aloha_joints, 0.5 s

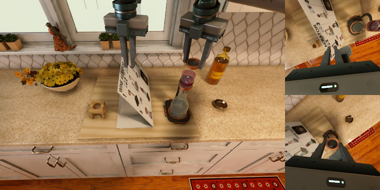R joints 110 33 -90 102 -82 101 -71, 607 -169 338, 15 -12 -98, -64 -77 0, 57. L joints 122 23 -107 97 -62 84 -122, 580 80 338, 0 0 -100, -18 -98 0, 16. Torso joints 815. Base. Camera 137 5 626, 69 4 -72, 6 -100 0
[2.122, 0.408, -1.865, 1.693, -1.079, 1.464, -2.135, 0.12, 1.916, 0.568, -1.566, 1.788, -1.429, 1.756, -1.233, 0.44, 0.815, 0.000, 0.000, 0.000]

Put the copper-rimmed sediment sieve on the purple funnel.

[2.122, 0.409, -1.865, 1.695, -1.080, 1.464, -2.134, 0.12, 1.893, 0.565, -1.576, 1.849, -1.453, 1.737, -1.173, 0.37, 0.815, 0.000, 0.000, 0.000]
